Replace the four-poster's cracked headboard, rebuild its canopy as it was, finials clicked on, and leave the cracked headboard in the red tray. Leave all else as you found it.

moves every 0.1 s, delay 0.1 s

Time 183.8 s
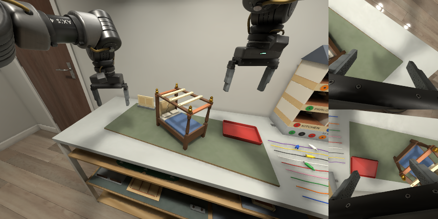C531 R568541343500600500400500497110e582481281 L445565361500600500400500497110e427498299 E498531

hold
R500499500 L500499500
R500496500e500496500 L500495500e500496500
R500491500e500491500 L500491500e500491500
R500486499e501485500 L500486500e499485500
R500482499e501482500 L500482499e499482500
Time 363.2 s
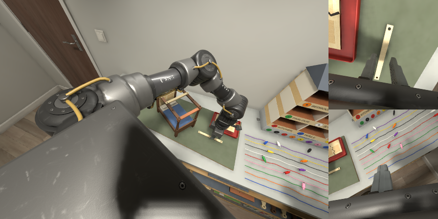C553 R636613249537582544576501435000e640529171 L576674326499600500453500412030e530565340 E546553

hold
hold
L499508500
L499516501
L499520500
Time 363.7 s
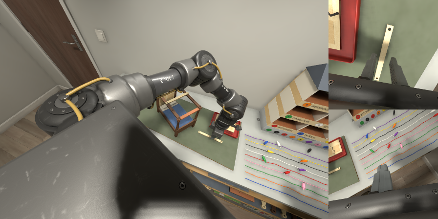C553 R636613249537582544576501435000e640529171 L576674326500600500453500412030e530565340 E546553

L500517501e497519497
L500511500
hold
hold
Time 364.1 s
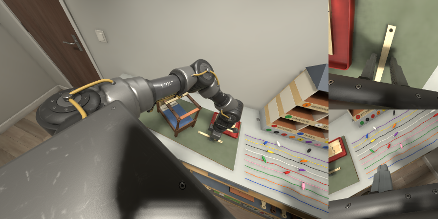C553 R636613249537582544576501435000e640529171 L576681326500600500453499412030e530572338 E546553

L499499500501500499470
hold
L500499500500500500500
L500500500
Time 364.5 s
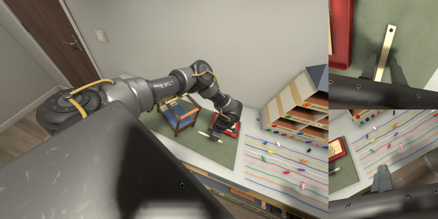C553 R636613249537582544576501435000e640529171 L576682326500600500453501412030e530572339 E546553

L500500500
hold
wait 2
L500498500
L500494500
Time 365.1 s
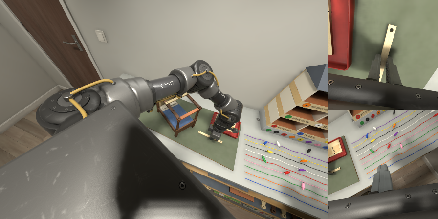C553 R636613249537582544576501435000e640529171 L576681326500600500453500412013e530572339 E546553

L498485501500497500500
L496474502500493500500
L492461504500487500500
L489449506500483500500
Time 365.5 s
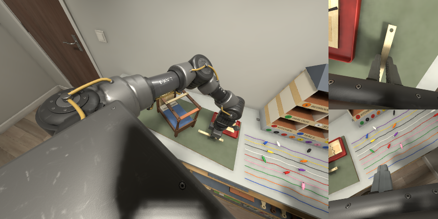C553 R636613249537582544576501435000e640529171 L575675326500600500458500409013e529569341 E546553

L486443507500481500500
L485441507500481500500
L485441507499481501500
L485441508499481501500
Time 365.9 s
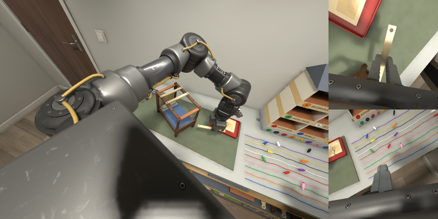C553 R636613249537582544576501435000e640529171 L570653329501600501482501402013e522555350 E546553

L484442509499481501500
L480445510500480501500e477456512
L472449514500480501500e471453512
L464456518500480501500e462459516
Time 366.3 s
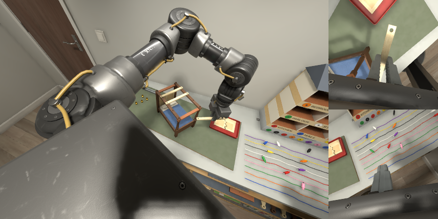C553 R636613249537582544576501435000e640530171 L563631333500600500508500400013e513541356 E546553

L456469523500481500500e454470519
L451480526500481500500e450476519
L448491528499481501500e448486519
L448496528499481501500e446496519
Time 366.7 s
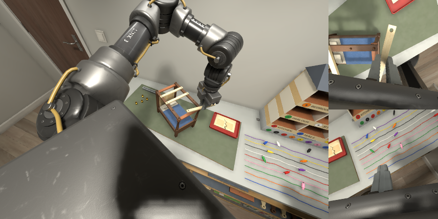C553 R636613249537582544576501435000e640529171 L546620342501600501533501406013e497527363 E546553

L456500523500484501500e454501515
L467501517500488500500
L479502511
L488504507500497500500
